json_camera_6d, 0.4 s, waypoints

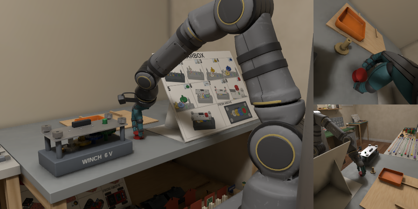R -58 84 903, 1 98 20, -25 -19 95, 44, tips 13 12 104, 20 67 105, 5 68 105. Base. Camera 290, -1 -98 -20
{"arm": {"position": [-0.058, 0.084, 0.903], "rotation": [-0.967, 0.060, -0.247, -0.254, -0.195, 0.947], "gripper": 0.044, "thumb": [0.013, 0.012, 0.104], "index": [0.020, 0.067, 0.105], "middle": [0.005, 0.068, 0.105]}, "base": [0.000, 0.000, 0.000]}

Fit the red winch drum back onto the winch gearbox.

{"arm": {"position": [-0.058, 0.093, 0.905], "rotation": [-0.967, 0.060, -0.247, -0.254, -0.196, 0.947], "gripper": 0.033, "thumb": [0.013, 0.017, 0.104], "index": [0.020, 0.064, 0.105], "middle": [0.005, 0.065, 0.105]}, "base": [0.000, 0.000, 0.000]}
